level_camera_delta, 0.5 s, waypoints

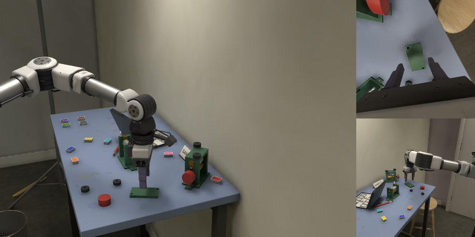R -100 548 953, 1 100 0, -4 0 -100, 62. Base. Camera 603, 0 35 94, 100 0 0

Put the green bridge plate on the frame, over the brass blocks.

R500541499500501501500 B500500500
